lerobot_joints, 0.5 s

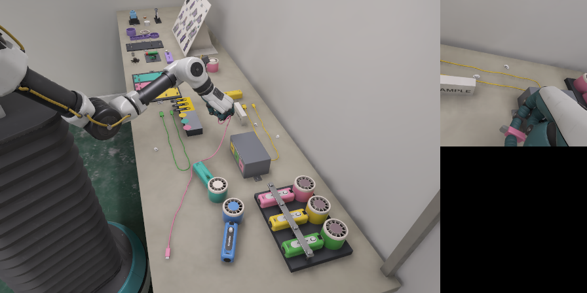R joints 31 -1 72 -25 -80 63, 589 -286 96, 9 15 -98, 50 -86 -9, 0, tips 18 33 108, 19 52 109, 6 45 63, -10 43 56, -22 42 51. Torso joints 410. Base. Camera -53 -886 729, 55 51 -66, 69 -72 1
{"j1.pos": 31.1, "j2.pos": -0.8, "j3.pos": 72.2, "j4.pos": -24.7, "j5.pos": -79.6, "j6.pos": 62.8, "grip.pos": 0, "thumb_x.pos": 18.3, "thumb_y.pos": 32.8, "thumb_z.pos": 107.9, "index_x.pos": 19.2, "index_y.pos": 51.8, "index_z.pos": 109.2, "middle_x.pos": 6.3, "middle_y.pos": 44.7, "middle_z.pos": 63.0, "ring_x.pos": -10.5, "ring_y.pos": 42.9, "ring_z.pos": 55.7, "little_x.pos": -21.8, "little_y.pos": 41.9, "little_z.pos": 50.6, "t1.pos": 410.3, "forward.pos": 0.0, "left.pos": 0.0, "turn_left.pos": 0.0}

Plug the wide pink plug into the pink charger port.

{"j1.pos": 36.4, "j2.pos": -1.6, "j3.pos": 53.4, "j4.pos": -25.7, "j5.pos": -73.8, "j6.pos": 78.0, "grip.pos": 0, "thumb_x.pos": 19.3, "thumb_y.pos": 45.3, "thumb_z.pos": 100.4, "index_x.pos": 21.9, "index_y.pos": 37.9, "index_z.pos": 99.2, "middle_x.pos": 6.2, "middle_y.pos": 44.0, "middle_z.pos": 63.5, "ring_x.pos": -10.7, "ring_y.pos": 43.3, "ring_z.pos": 55.4, "little_x.pos": -21.3, "little_y.pos": 41.6, "little_z.pos": 51.0, "t1.pos": 410.3, "forward.pos": 0.0, "left.pos": 0.0, "turn_left.pos": 0.0}
